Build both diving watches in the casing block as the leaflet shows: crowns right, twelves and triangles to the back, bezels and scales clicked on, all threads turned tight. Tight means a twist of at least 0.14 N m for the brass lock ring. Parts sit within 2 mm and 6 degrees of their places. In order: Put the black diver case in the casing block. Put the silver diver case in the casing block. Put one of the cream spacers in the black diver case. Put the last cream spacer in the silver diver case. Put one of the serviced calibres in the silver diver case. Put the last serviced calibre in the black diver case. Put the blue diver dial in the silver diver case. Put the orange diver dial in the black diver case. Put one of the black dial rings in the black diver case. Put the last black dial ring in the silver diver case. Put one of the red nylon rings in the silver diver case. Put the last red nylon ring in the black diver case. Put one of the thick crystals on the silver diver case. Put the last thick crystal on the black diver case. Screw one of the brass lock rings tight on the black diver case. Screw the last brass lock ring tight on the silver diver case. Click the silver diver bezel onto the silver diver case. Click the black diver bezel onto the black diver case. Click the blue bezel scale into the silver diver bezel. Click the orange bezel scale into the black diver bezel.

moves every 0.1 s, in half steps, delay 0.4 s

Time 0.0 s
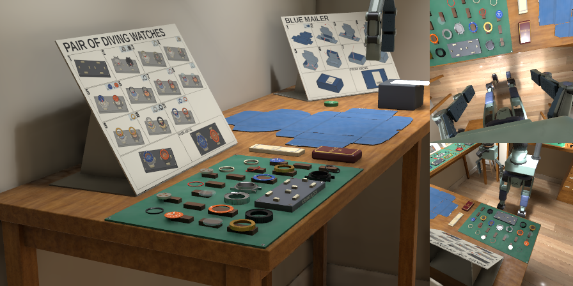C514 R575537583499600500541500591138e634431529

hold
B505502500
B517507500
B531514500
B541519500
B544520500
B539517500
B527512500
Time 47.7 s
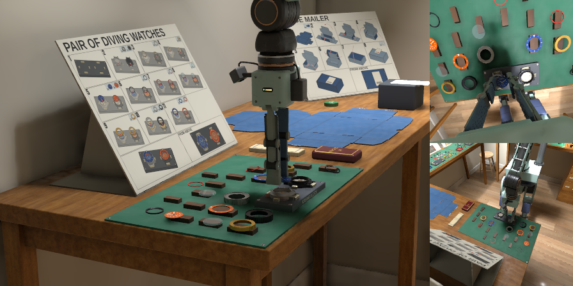C514 R522584552500600500540500592030e572449522

R500502500
hold
hold
hold
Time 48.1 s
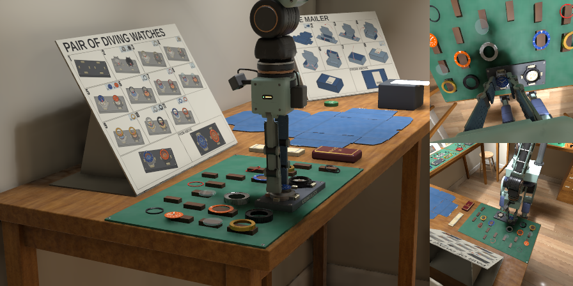C514 R522587550501600500540500592030e571450522

R500500500500498500510
R500500500500498500508
hold
hold
hold
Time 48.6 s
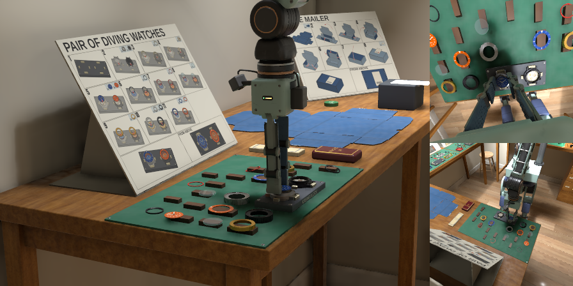C514 R522587550501600500540500592030e571450522

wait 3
R496492499502502501504
R489484495
R467484485500502500500
R444490477500504500500
R426496468500504500500
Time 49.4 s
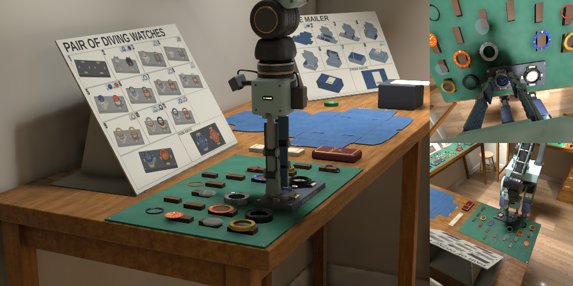C514 R522587550501600500539500592038e571450522

R416500464500504500500
R409502460499506502500
R409502462499506502500
R411500462499504502500
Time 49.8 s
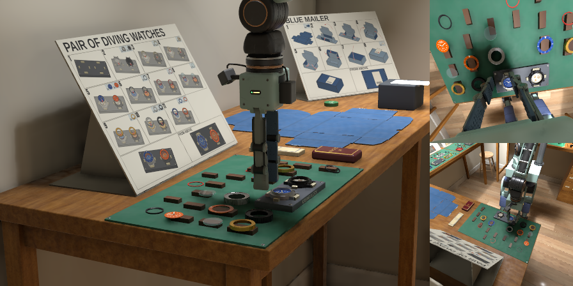C514 R515584547500600500541500591042e570452519

R412502463499504502500
R422508465499504502500
R437512471499504502500
R457516481499504502500
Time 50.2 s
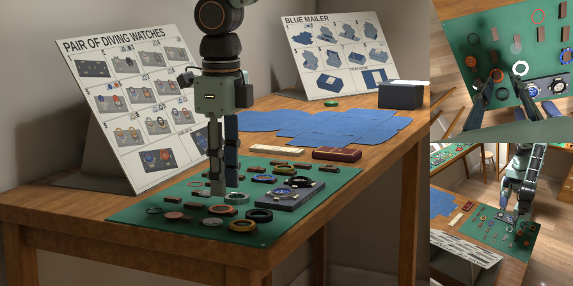C514 R496584539501600500545499589042e561461515

R479518493
R492512498
hold
hold
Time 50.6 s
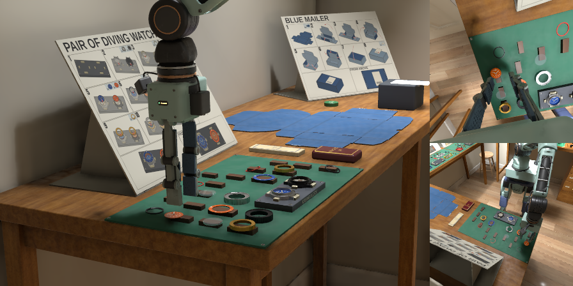C514 R479585531501600500548499588042e553473512

hold
R502510501
R502518501
R500520500
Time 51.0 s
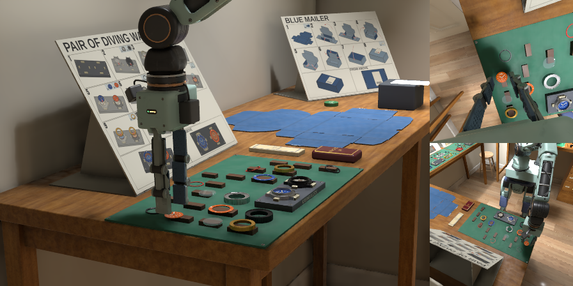C514 R476587530500600500548500588042e551476512

R499514502e496510493
R499508502
hold
hold
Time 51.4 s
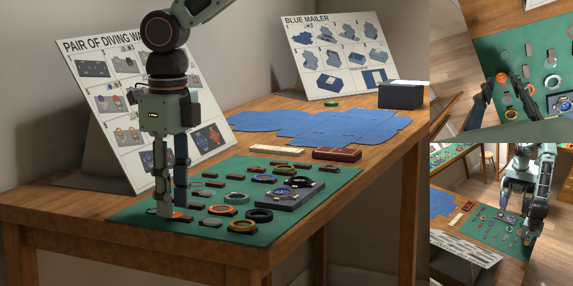C514 R477589530500600500548500588042e551477512

R500500500
R500500500500502500484
hold
R500500500500500500500
hold
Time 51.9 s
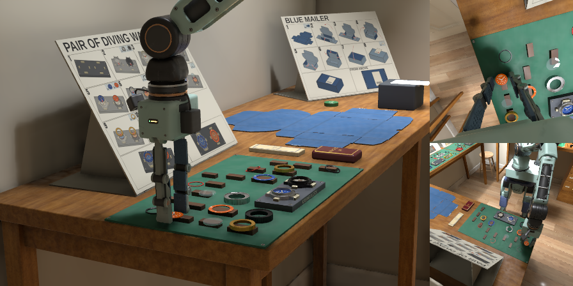C514 R477591530500600500548500588042e550478511

hold
hold
R500486500
R505472503
